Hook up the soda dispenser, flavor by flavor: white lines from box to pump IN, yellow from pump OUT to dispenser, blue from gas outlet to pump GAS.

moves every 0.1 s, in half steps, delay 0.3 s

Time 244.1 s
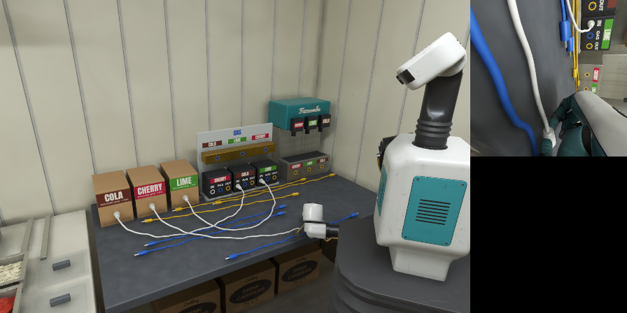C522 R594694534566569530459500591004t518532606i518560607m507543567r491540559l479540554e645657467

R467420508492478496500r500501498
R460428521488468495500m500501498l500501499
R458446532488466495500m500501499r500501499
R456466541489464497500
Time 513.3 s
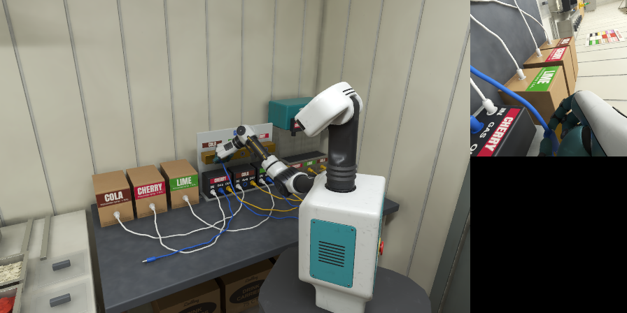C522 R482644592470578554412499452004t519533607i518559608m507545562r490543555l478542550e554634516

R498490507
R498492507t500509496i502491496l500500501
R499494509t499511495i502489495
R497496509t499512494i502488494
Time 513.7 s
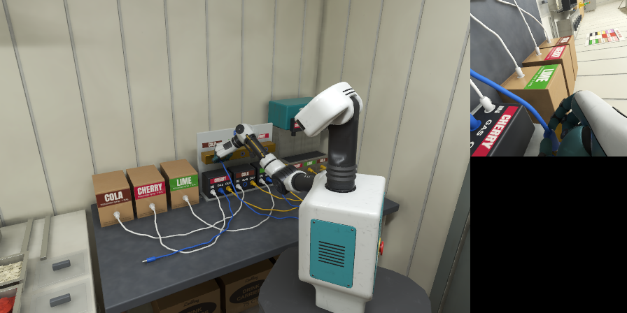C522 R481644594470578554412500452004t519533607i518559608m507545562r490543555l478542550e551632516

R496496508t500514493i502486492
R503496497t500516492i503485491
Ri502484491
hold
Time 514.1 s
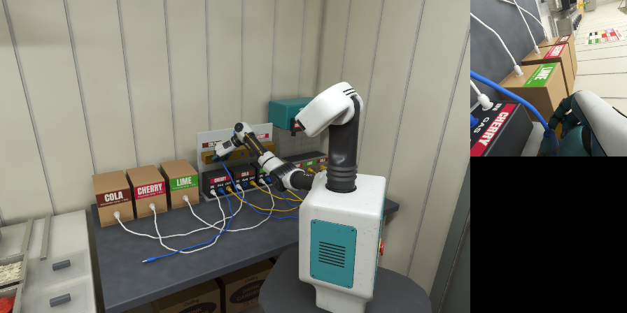C522 R480643595470578554412499452004t518533606i518559608m507545562r490543555l478542551e549629517

hold
hold
hold
Rt502517490i502484489
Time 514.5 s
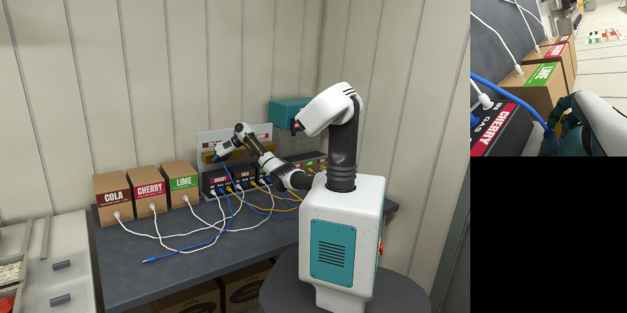C522 R480644595470578555412500452004t518533606i520558608m507545562r490543555l478542551e550630517

R499494498505500503500
R497494505515502508500
R497494511525502511500
R498494513527502512500
R497492518523500512500
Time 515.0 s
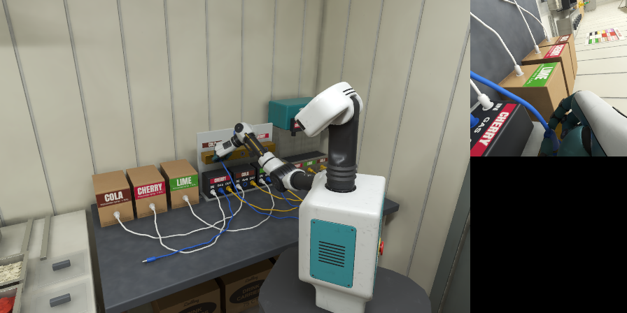C522 R480644595470578555412500452004t518533606i518559608m507545562r490543555l478542551e550630517

R496492520t498516492
R495492518
R496494514503502501500t498516492i504483490
hold
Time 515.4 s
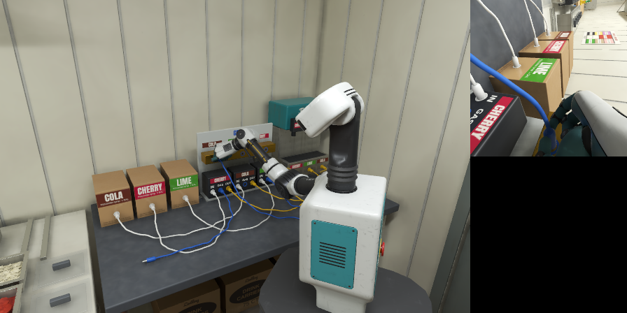C522 R479643596465566566412500452004t522534605i518559608m507545562r490543555l478542551e555637516

hold
hold
hold
hold
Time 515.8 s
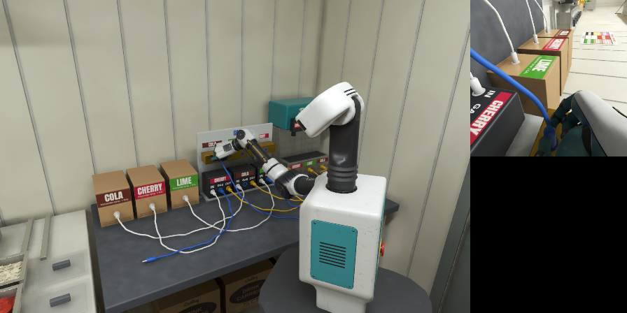C522 R478643598464565567412500452003t522534605i518559608m507545562r490543555l478542551e555636516

R503492501
R505494494t498513494i502487493
R505494494t499504498i501495498
Rt500499500i500501500
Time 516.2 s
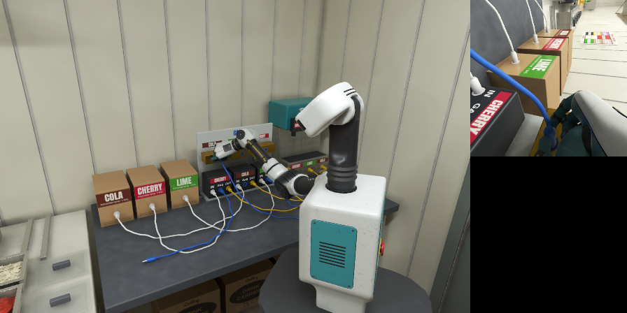C522 R478643598464565567412500452003t522534605i518559608m507545562r490543555l478542551e555636516

Rt501496501i500503499
Rt500494501i499505499
Rt498494501i499506499m500499505r500498504l501498502
Rt496498500m500499506l500499503
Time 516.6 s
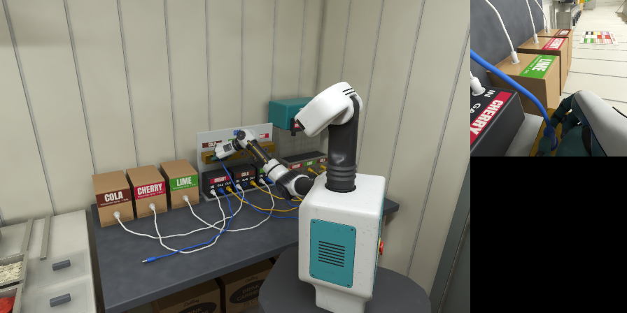C522 R479643598464564567412500453005t522533606i518560609m507545562r490543555l478542551e556638516

Ri500502500m500500506r500498507l501498506
R503492495m499500506l500500504
R507476487500502500500t499500500m499500506r500500502
R511458475499504498500t499500500r500500502l500500502
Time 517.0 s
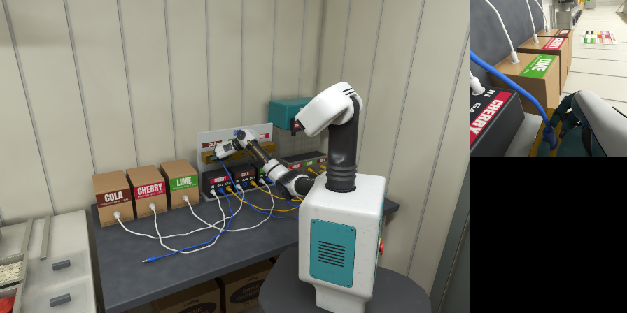C522 R479643598464564568412500453013t519527607i517566607m507544567r490542559l478540553e556638516

R515442453496512495500r500500502
R514434433491520492500m500500501
R511436417489528491500r500500502l501500501
R510446413488532489500l501500501
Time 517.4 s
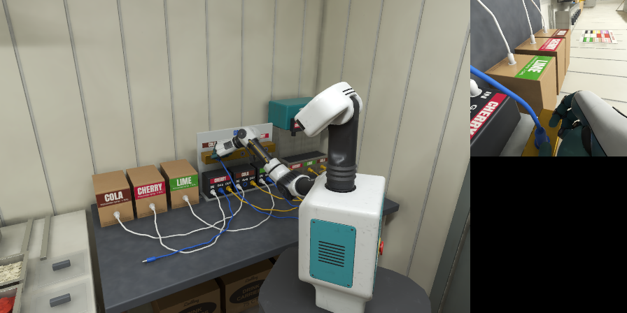C522 R480638595466565568411501454012t518528606i518566608m506544573r490541563l478540557e557638516

R509454411488534487500r500499501
R509454411488534487500r500499501
R509454411488534489500
R510454413488530489500
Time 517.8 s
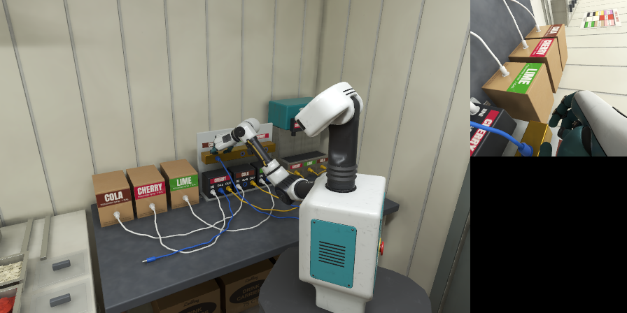C522 R483627579483571568404504472012t517528606i518566608m506544574r490541565l479540559e555642513

R510462426491522492500
R507470443494514494500
R505484469
R502490487
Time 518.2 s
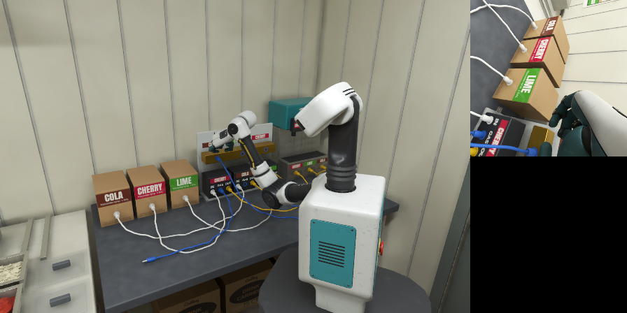C522 R486619563502577564401509492012t517528606i518566608m506544574r490540566l479540559e542643506

hold
hold
R499498496
R499498496e508498498
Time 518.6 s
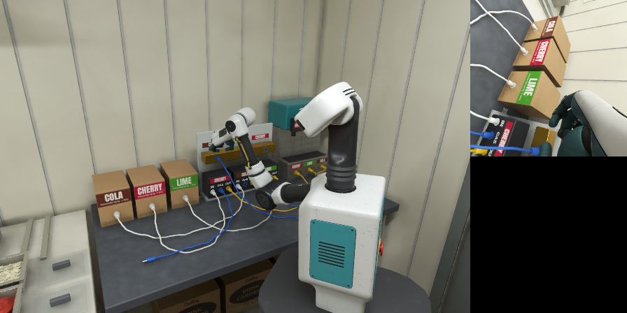C522 R487617558506578562401510496012t517528606i518566608m506544574r490540566l479540559e535642503

Re515494495
R501496497e521490493
Re525488492
Re526488490
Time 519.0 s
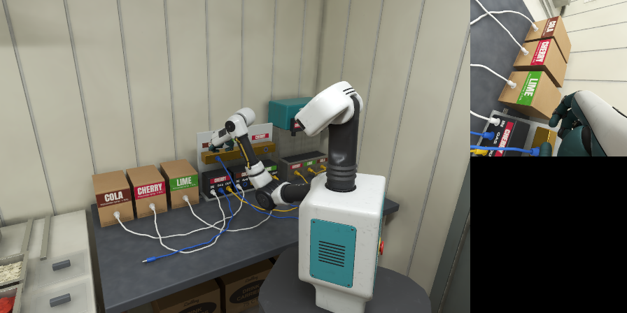C522 R487617558506578562401511496012t517528606i518566608m506544574r490540566l479540559e535642502

Re524486490
R501498497e522488491
Re517490495
R501496497
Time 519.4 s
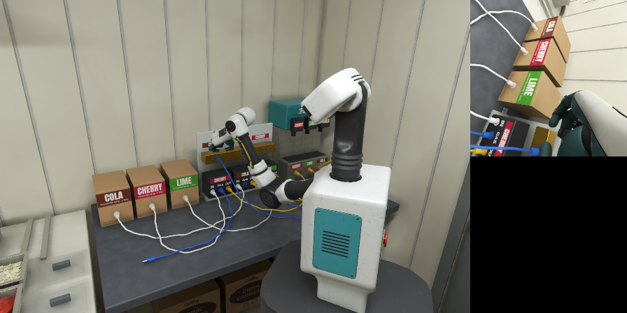C522 R487617558506578562401511496012t517528606i518566608m506544574r490540566l479540559e539639501

hold
hold
hold
hold
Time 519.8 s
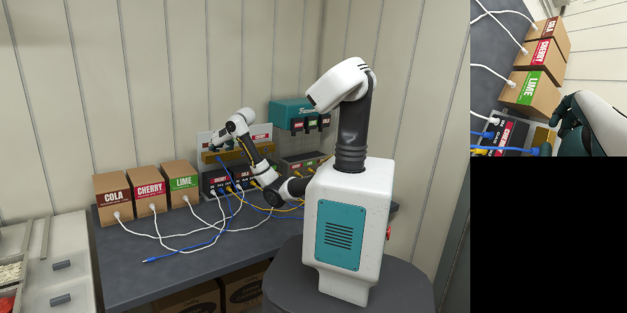C522 R487617558506578562401511496012t517528606i518566608m506544574r490540566l479540559e542637499

R501494496
hold
B499494496
B498484488
B498473480
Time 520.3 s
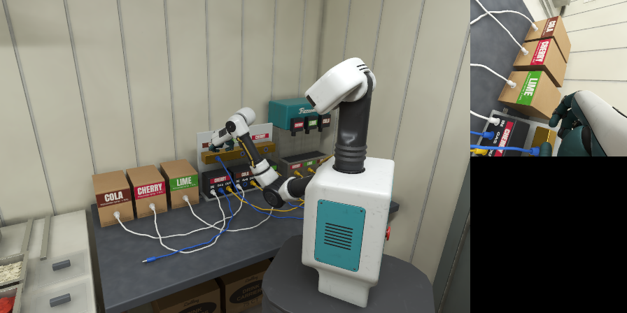C522 R487617558506578562401511496012t517528606i518566608m506544574r490540566l479540559e542637499

B497464474
B496460472
B496461472
B496467475
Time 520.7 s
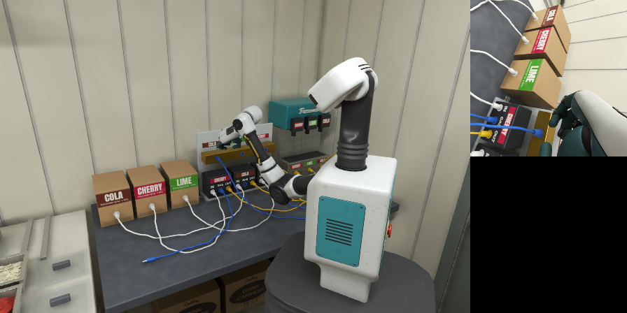C522 R498617567509578562401511501012t517528606i518566608m506544574r490540566l479540559e549637506

B497476482
B499488491
hold
hold
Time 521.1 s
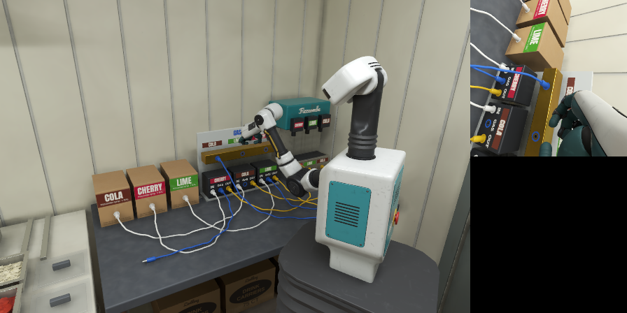C522 R522618586513578561401510508012t517528606i518566608m506544574r490540566l479540559e567637520

hold
hold
hold
hold
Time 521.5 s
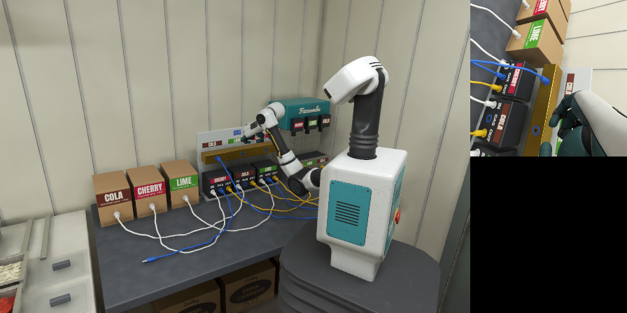C522 R522617586514578561401511509012t517528606i518566608m506544574r490540566l479540559e569637522

hold
hold
R517508486502506499500
R536524476502512499500
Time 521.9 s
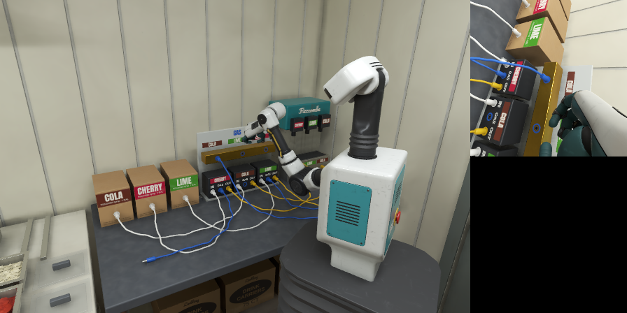C522 R524617587514578561401511509012t517528606i518566608m506544574r490540566l479540559e570637522

R558544465502522499500
R568552457504528499500
R571558454506534498500
R570556455506538498500
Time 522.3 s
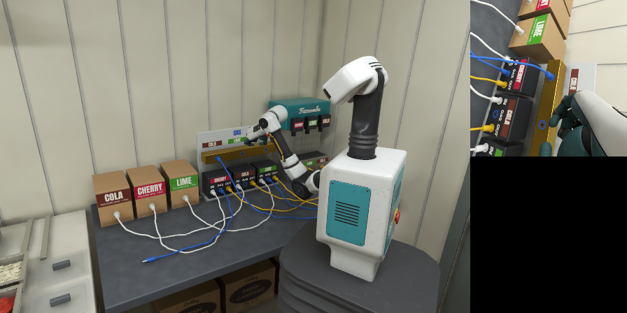C522 R528621585518578561402511515012t517528606i518566608m506544574r490540566l479540559e573640521

R564554457504540499500
R561550460504540499500
R557548463506540498500
R556544465506538498500
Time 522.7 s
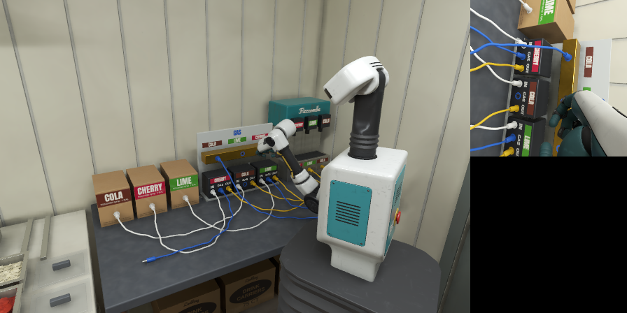C522 R542632576531576558408510537012t517528606i518566608m506544574r490540566l479540559e585652514

R554544466506538498500
R554544466505538496500
R554544466505540496500
R554544466504540499500
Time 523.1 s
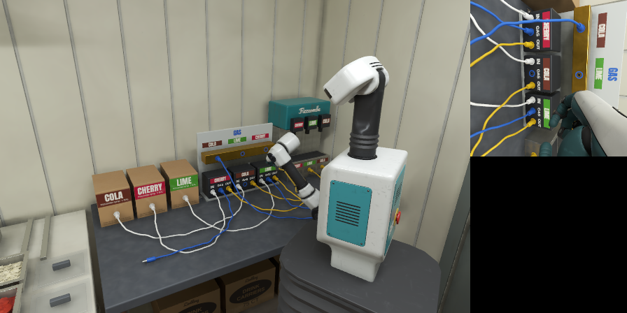C522 R554642569546574550421508560012t517528606i518566608m506544574r490540566l479540559e591661504

R554542466504538499500
R554542466506538498500
R556544465506540498500
R558548465506540498500
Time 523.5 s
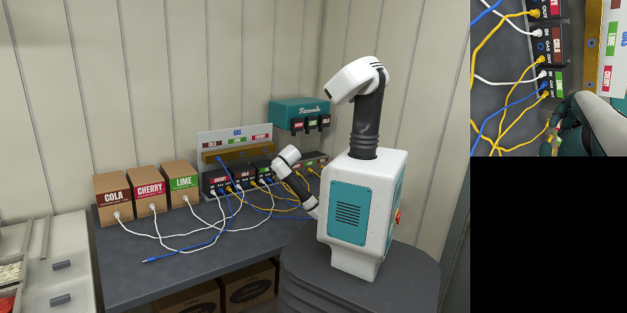C522 R566651562558572538439507579012t517528606i518566608m506544574r490540566l479540559e596667494

R561548466505538496500
R564552463505538496500
R569554461504538499500
R571558459504538499500
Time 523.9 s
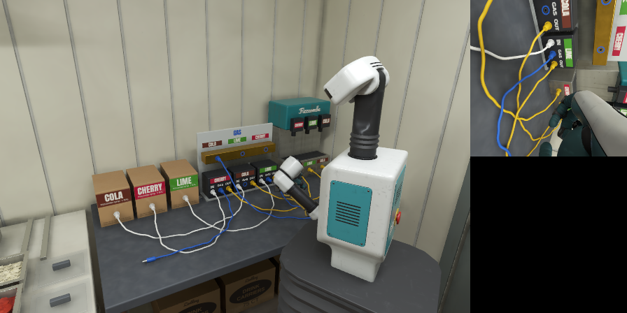C522 R577661555567570524462504593012t517528606i518566608m506544574r490540566l479540559e603671486

R569564461504534499500
R558568465504528499500
R535560478502518499500
R513548489
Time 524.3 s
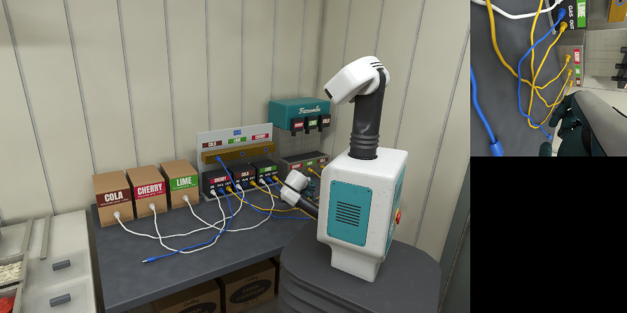C522 R591672547572569508487501599012t517528606i518566608m506544574r490540566l479540559e616671480

R501528497
hold
R497500499
hold
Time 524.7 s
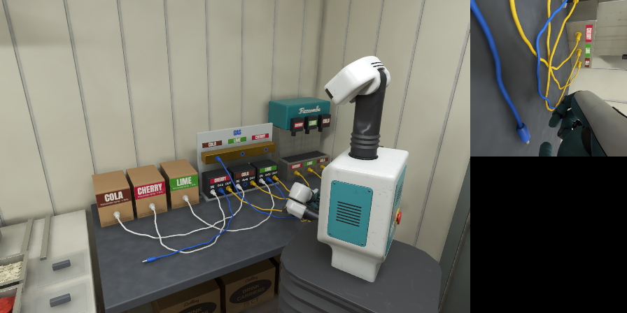C522 R598684544572569501498500600012t517528606i518566608m506544574r490540566l479540559e624671474

hold
hold
hold
R496496501
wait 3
R502504499502502499500
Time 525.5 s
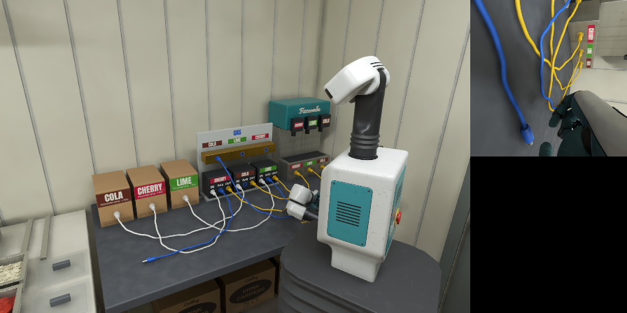C522 R598685544572569501498500600012t517528606i518566608m506544574r490540566l479540559e624671473

R506514498502504499500
R508524499502508499500
R510530499500512500500
R508532499
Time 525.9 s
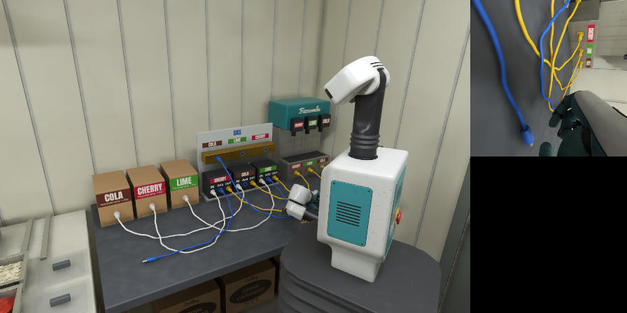C522 R598685544572569501499500600012t517528606i518566608m506544574r490540566l479540559e624671474

R504532501500504500500
R502526499
R499516498
R497506499
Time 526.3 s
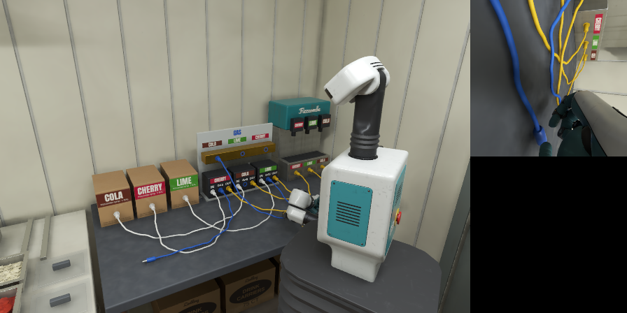C522 R600692544572569497505500600012t517528606i518566608m506544574r490540566l479540559e625670473

R497502499
hold
Ri500499500
hold
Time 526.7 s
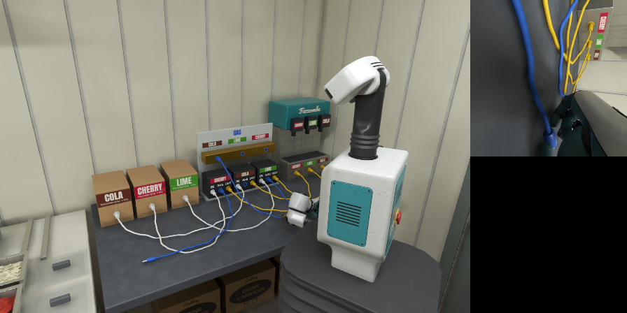C522 R600695544572569497505499600012t517528606i518566608m506544574r490540566l479540559e625671472

R499498498t501505500i501495500
hold
R499496498
Ri500495500
hold
Rt500497500i500499500
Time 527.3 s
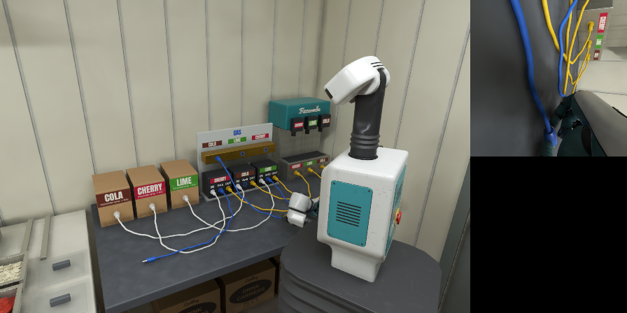C522 R600695544572569497505499600007t517532606i518563608m506544574r490540566l479540559e625671472

Rt500500499i500498499m500500499r500500499
R497494499t501504497i501496497m500500497r500500497l500500497
R491476499499494504500t501510496i502491495
R482452502499486509500t501507497i502493496m500500497r500500497
R470430512497474505500i501493497m500500497r500500497l501501498
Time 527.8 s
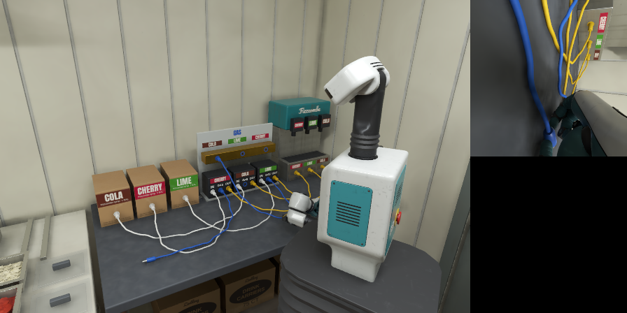C522 R600695544572569497505500600007t518531606i518561608m506543574r490540566l479540559e625671472

R463420522495468497500m500500497r500500497l501501498
R458420532494464489500m500500497r500500497l501501498
R457428537495464483500i501492497m500500497r500500497l500500498
R455434537496464480500m500500497l500500498
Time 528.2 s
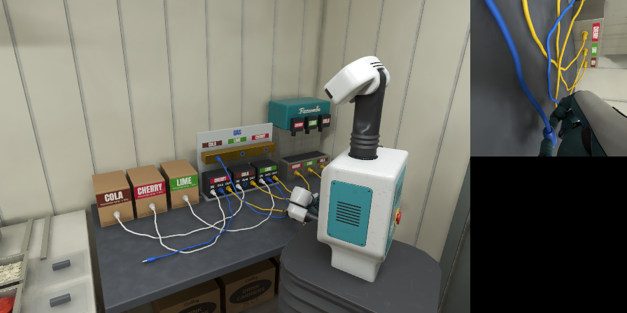C522 R597687545570571503496501600004t518533606i519560607m506544570r490540562l479540556e626670474

R451438537496464482500t500508496i502491495m500500497r500501497l500500498
R444444537496462487500t500510495i502489494l500501498
R436446537496462493500t500512494i502488493m500501498
R432452536494460495500t500513493i503486492r499501499
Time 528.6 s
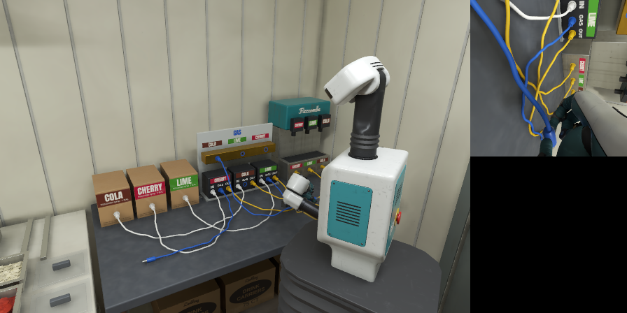C522 R589673553574565518472506596004t519533606i518560608m506544566r490540559l479541553e619671480

R430456537493460498500t500515492i503485491
R427464536494458500500t501516491r499502499
R429470533494460500500i503484490
R430480531494460500500
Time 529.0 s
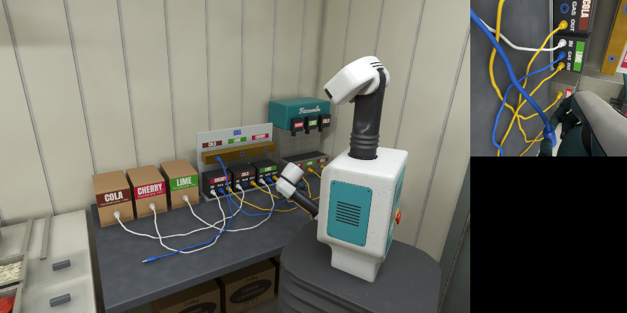C522 R578663561572561534449512585004t518533606i518560608m506544563r490541557l479541551e608670486

R436486529492460502500
R441494527492460502500
R443498526493460504500
R443506524493460504500
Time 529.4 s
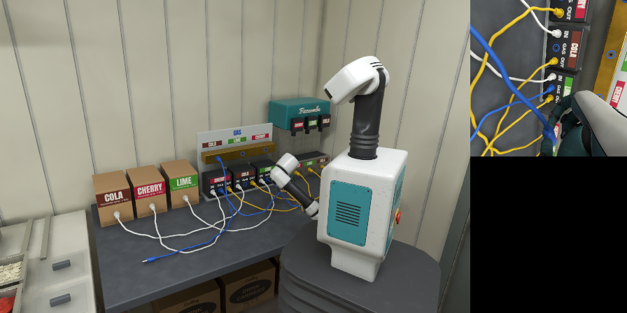C522 R563657569560562550428516567004t518533606i520559608m506545563r490542556l478542551e600669492

R445508526491460505500
R447514525490460503500
R450516526492460502500
R452520528493460504500
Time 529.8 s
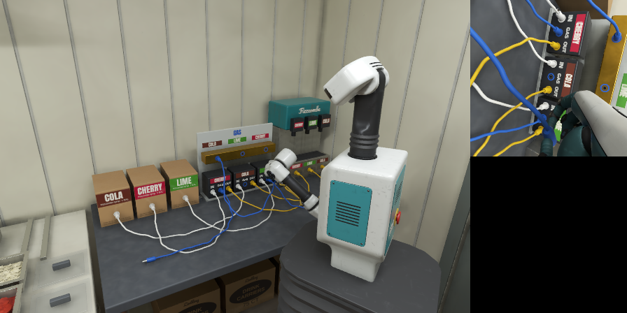C522 R551657575544566561412518545004t518533606i520559608m506545563r490543556l478542551e599666498

R457524528494460506500
R462526527494460506500
R464528526495460506500
R467530527495458506500
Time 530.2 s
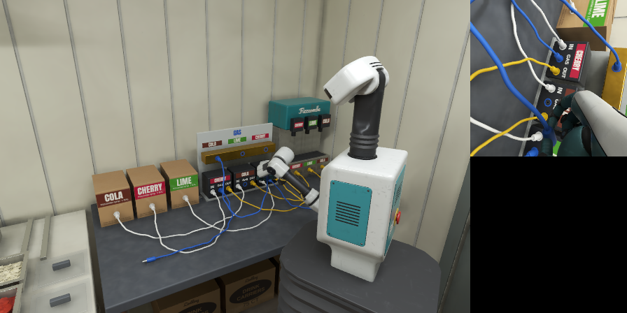C522 R540661581526570567403519518004t518533606i520559608m506545563r490543556l478542551e601662504

R469532529495458506500
R472534530495460506500
R470538531495460506500
R469542535495462506500
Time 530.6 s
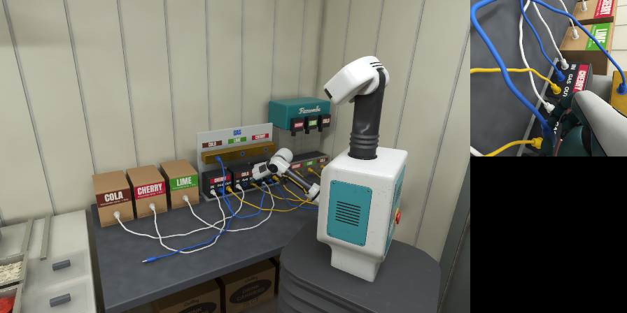C522 R531668587505573568402516490004t518533606i520559608m506545563r490543556l478542551e605658510

R468546539495466506500
R472542536497478503500
R477536528
R487520512
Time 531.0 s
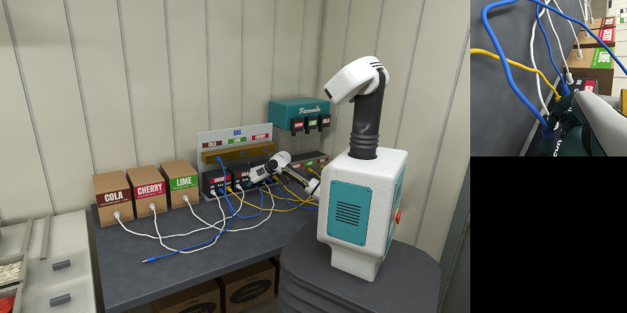C522 R524676594485575564408512464004t518533606i520559608m506545563r490543556l478542551e603654516

hold
Rt502511494i500488493m500501499r500501499l500500499
Rt502507497i499492496
Rt502506497i500493496
